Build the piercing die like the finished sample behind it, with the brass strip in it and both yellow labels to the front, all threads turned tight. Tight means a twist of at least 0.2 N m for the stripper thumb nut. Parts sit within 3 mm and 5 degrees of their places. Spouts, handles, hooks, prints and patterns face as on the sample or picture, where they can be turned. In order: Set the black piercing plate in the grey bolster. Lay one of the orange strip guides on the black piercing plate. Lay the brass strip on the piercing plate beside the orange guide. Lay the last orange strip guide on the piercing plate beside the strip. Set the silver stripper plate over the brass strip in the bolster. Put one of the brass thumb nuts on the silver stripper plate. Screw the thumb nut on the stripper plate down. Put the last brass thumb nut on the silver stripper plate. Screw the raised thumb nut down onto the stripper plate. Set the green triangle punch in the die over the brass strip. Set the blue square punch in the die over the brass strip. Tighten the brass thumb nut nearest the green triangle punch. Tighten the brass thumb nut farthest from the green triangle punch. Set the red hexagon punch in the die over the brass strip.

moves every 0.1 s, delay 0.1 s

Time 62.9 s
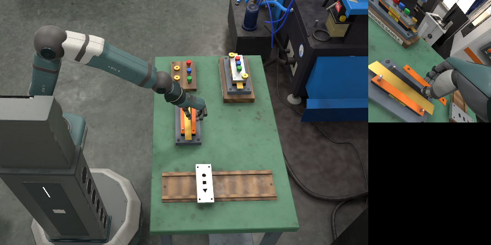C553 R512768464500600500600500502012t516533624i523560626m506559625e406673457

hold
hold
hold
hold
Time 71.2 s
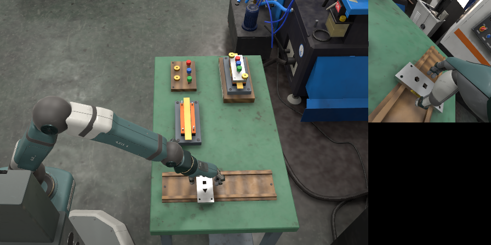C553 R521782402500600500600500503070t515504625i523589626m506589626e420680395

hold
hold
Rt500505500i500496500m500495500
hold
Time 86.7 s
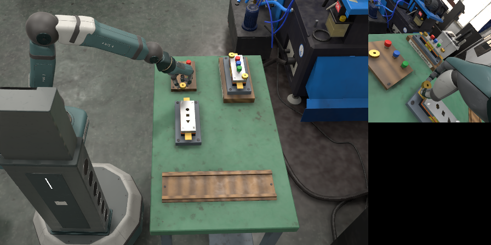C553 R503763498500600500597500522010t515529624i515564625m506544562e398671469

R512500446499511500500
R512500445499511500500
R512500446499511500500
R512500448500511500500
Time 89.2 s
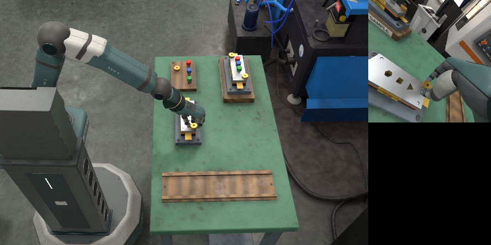C553 R512771456501600499600499492010t515529624i515564625m506544562e408674462

Rt501509498i502490498
Rt500503499i500497499
Rt500499500i500501500
Rt500496500i500503500
Rt500496500
hold
Rt500499500
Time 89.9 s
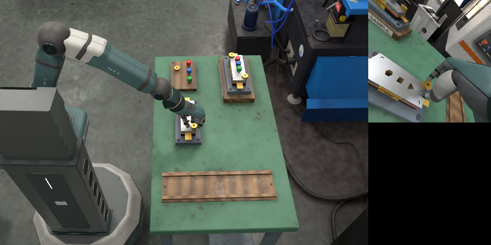C553 R512772456500600499600499492015t515526624i515568626m506544562e408674462

Ri500501500m500499503
Rm500499507
Rm500498507
Rm500500506
Rm500501505
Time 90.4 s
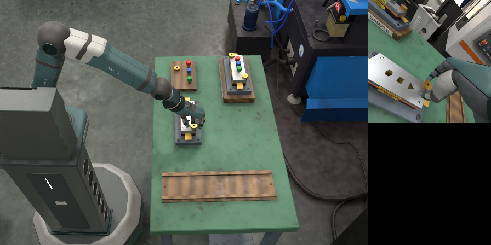C553 R512772456500600499600499492016t515525624i515569626m506543568e408674462

hold
R501500500m500500502
R506499499501501500500m500500501
R511499499501502501500m500500501
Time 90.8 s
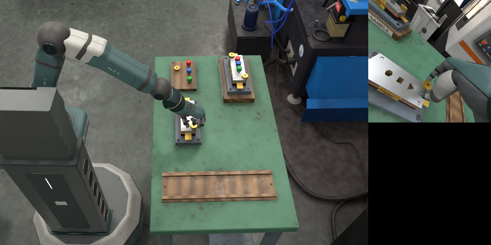C553 R513771456500600499600499492016t515525624i515569626m507543573e408674462

R515499508501499501500
R512499517500497500500
R489499517500497499500t502509500
R467499508t501510499
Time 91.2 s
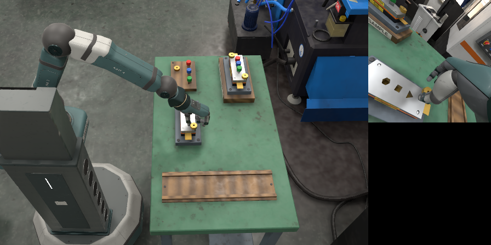C553 R517771459499600500600501493023t514518625i515569626m507543574e411675463

R473499493500502500500t500503500
R494500481500504500500t500499500
R499502474500506501500
R492501470500506501500t500499500i498498499
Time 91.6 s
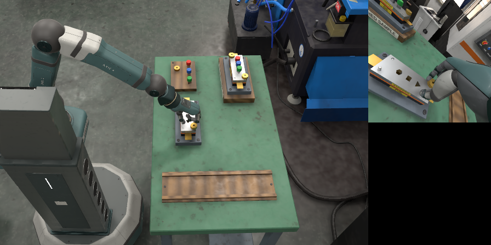C553 R509771459500600500600500492016t515526624i517571626m507543574e404673463

R509500476500504500500i499490498
R533500488i500489498
R529502504500498501500i500497500
R507501519500496500500i500501500
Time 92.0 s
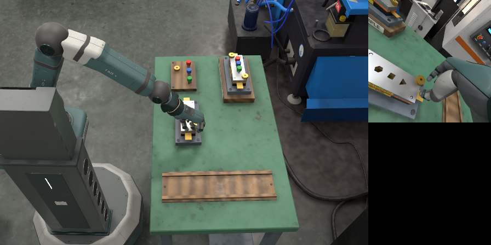C553 R516771450500600500599500487015t515525624i515567625m507543574e411675461

R501498527500495499500
R506499528500495500500t507501500i500501500
R489500519500497500500t510508500
R467500508t507512499
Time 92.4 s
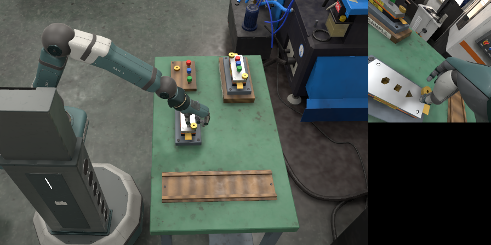C553 R517771459499600500600501493025t512516625i515569625m507543574e411675462

R472499493500502499500t502504499
R494500481500504500500t499500500
R499501474500506501500t498499500
R492501471500506501500
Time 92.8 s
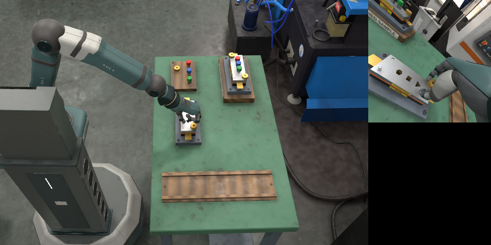C553 R509771459501600500600499492016t517526624i517571626m507543574e404673463

R508501477500504501500i499490499
R533501488i500489499
R529502504500498500500i499497500
R507500519500496499500i500501500
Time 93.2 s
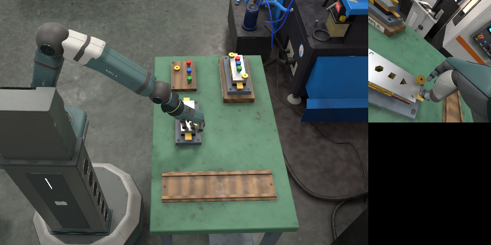C553 R514771450499600500599501486015t516525624i515568625m507543574e409675461

R501498527500495499500t501500500
R506499528500495500500t507501501
R489500519500497500500t510508500
R467500508t507512499
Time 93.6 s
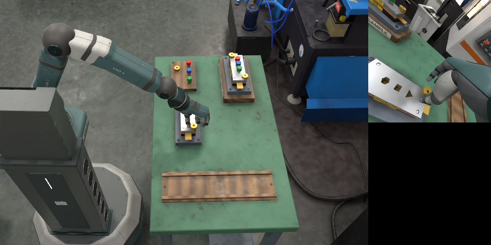C553 R517771459499600500600501493025t512515625i515569625m507543574e411675462

R472499493500502499500t502504499
R494500482500504500500t499500500
R499501475500506501500t498499500
R492500471500506501500t498499500i498498500
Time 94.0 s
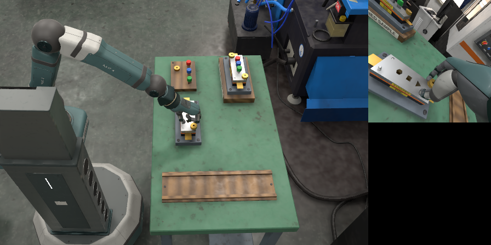C553 R509771459501600500600499492016t517526624i518571626m507543574e404673463

R509501476i499490499
R533501488i499488499
R529502504500499500500i500497499
R507500519500496500500
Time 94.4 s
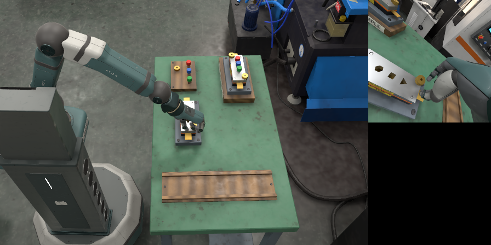C553 R514772450500600500599500487016t515525624i515568625m507543574e410675461

R501498527500495499500i500502500
R506499527500495499500t508502501
R489500519500497500500t510509500
R467500508500499500500t507512499
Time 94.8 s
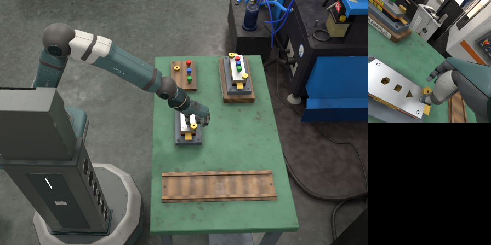C553 R517772459500600500600500493025t512515625i515568625m507543574e412675462

R472499493500502499500t501504499
R494500481500504500500t498500500
R499501475500506501500
R492501471500506501500i498498500
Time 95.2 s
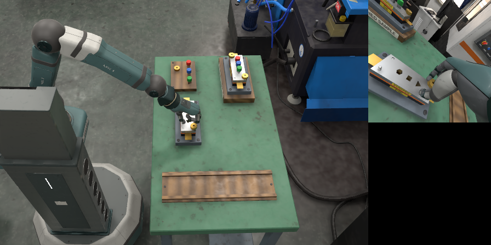C553 R509771459501600500600499492016t517526624i517571626m507543574e405673463

R508500477500504500500i499490499
R533500488i500489499
R529502504500498501500i500497500
R507501519500496500500
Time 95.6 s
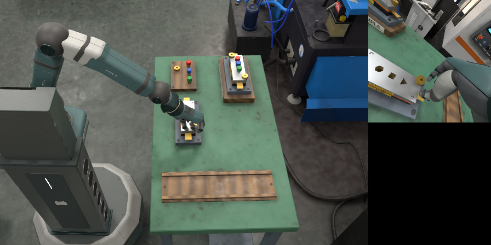C553 R516772450500600500599500487015t515525625i515567625m507543574e411675461

R501498527500495499500i500501500
R506499527500495500500t508501500
R489500519500497500500t510508500
R467500508t507512499
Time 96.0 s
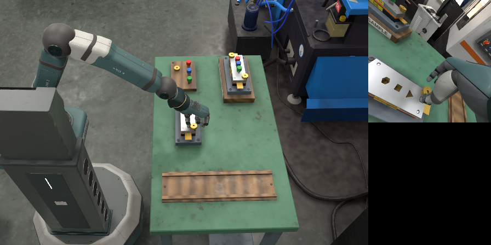C553 R517772459499600500600501493025t512516625i515568626m507543574e412675462

R472498493500502499500t501504499
R494500481500504500500t499501500
R499502474500506501500t498499500
R492501470500506501500i498498499
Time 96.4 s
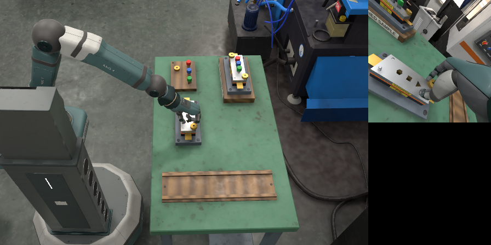C553 R509771459501600500600499492016t517526624i517570626m507543574e405673463

R508500477500504500500t499499500i499491498
R533500488i500490498
R529502504500498501500i500498500
R507501519500496500500
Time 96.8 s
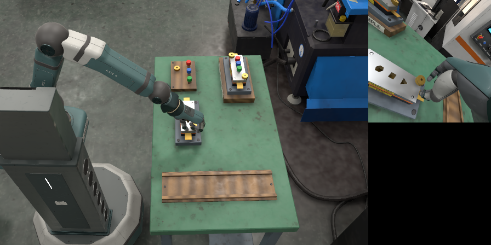C553 R514772450500600500599500486016t515525624i515568625m507543574e409675461

R501498527500495499500i500501501
R506499527500495499500t507502500
R490500519500497500500t510508500
R467500508t507512499
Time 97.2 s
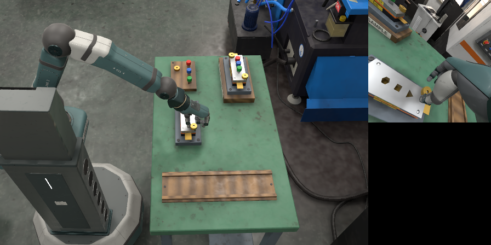C553 R517772459500600500600500493026t512515625i515569626m507543574e412675462

R472499493500502500500t501504500
R496500483500504500500
R512501484t498499500
R512501487
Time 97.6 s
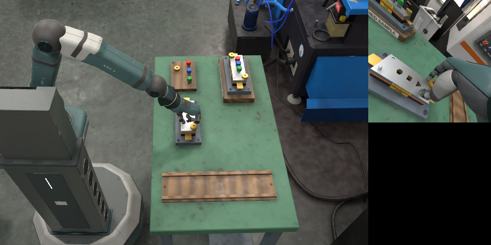C553 R509772459500600500600500492016t517526625i517570626m507543574e405673463

R507500494500501500500t499499500i499496499
hold
R500500499i500499500
hold
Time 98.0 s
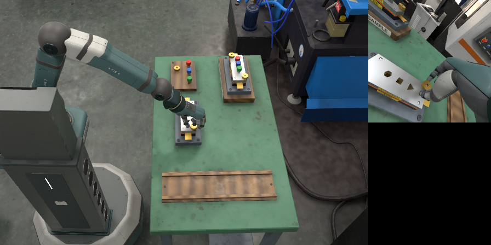C553 R513772456500600500600500490016t516525624i515568625m507543574e408674462

R501500500
R505500499
R509500501
R513500510500498500500
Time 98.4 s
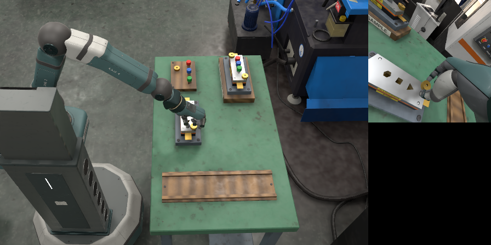C553 R513772456500600500600500490016t515525625i515569626m507543574e409674462

R512500518500496500500
R493500516t501507499
R472500507t501508499
R476499493500502499500t500502500
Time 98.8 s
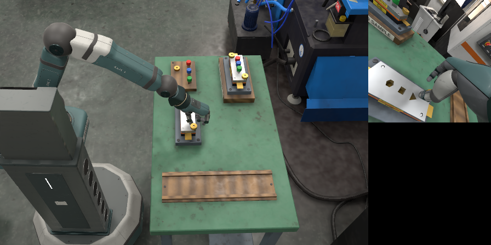C553 R515772461499600500600501494018t515523625i515569626m507543574e410675463

R493500482500504500500
R497501475500505501500t500499500
R491500472500506501500
R505500479i499492498
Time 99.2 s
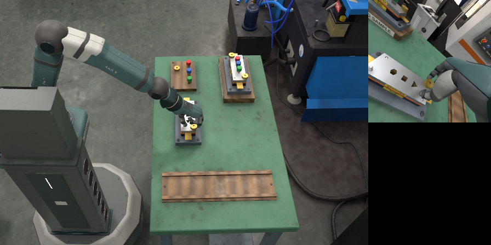C553 R510772456500600500599500490019t515525625i515576627m507543574e405673462

R527501490i500492498
R525502505500498500500i500498500
R508500519500496500500i500501500
R504498526500494499500
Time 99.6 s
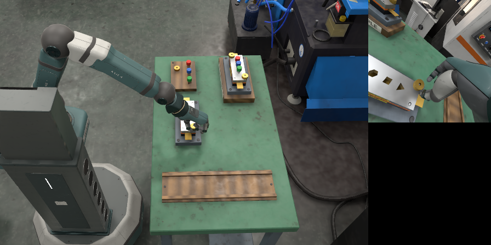C553 R515772451499600500599501487016t514525624i515568625m507543574e411675461

R508499526500494500500
R493500518t507507500
R472499508t505510499
R476499493500502499500t501503500
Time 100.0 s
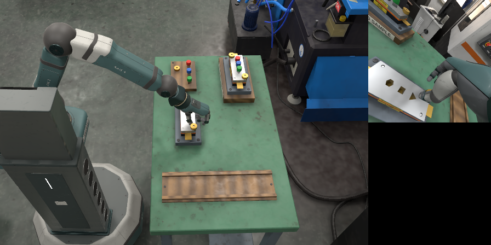C553 R515772461499600500600501494018t515522625i515569625m507543574e410675463

R494500481500504500500t499500500
R497502475500506501500
R491501472500506500500i498498500
R505500478500504500500i499492500
